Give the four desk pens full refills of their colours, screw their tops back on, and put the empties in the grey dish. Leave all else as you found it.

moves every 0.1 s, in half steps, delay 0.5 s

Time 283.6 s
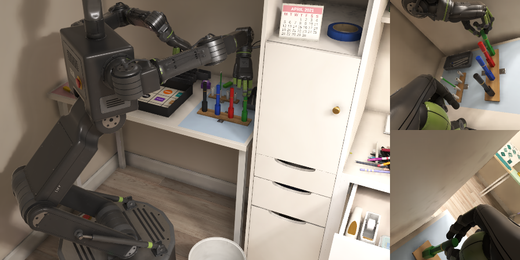C533 R550712651500600500510500400008t516535624i524557625m506559624r490540564l479539558e516649609 L487700684500600500401500483008t515470625i516437626m506457574r490460566l478461559e417664739

R498498496500380502500
R498498496500380502500r500501498l500501498
R498498498502380502500
R498498498502388500500e504508409
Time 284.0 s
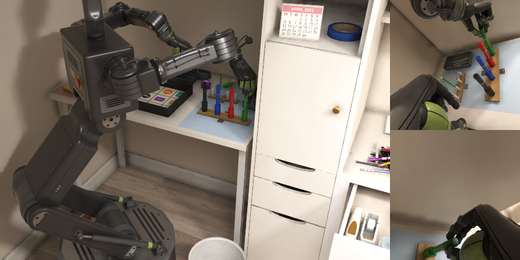C533 R550712651500600500579500439006t516536624i523557625m505557624r490540561l480539555e522640592 L487700684500600500401500483008t515470625i516437626m506457574r490460566l478461559e417664739

R500498498502406500500t499515495r499501499l500501499
R500498498502422502500
R500500498502434502500
R502500498502462500500m500494498r500501499l500501499
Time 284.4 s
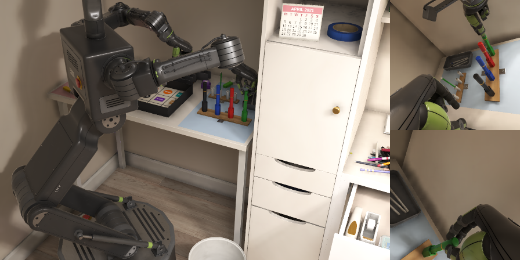C533 R550712651500600499597500524006t516536623i524557625m505558624r491540558l479540553e525639570 L487700683500600500401500483008t515470625i516437626m506457574r490460566l478461559e417664739

R502498498500488500500
R500498500t499512496i498492497m501495498r500501499
Rt499509497i499493498m501496499r500501499
Rt499509497i499494498
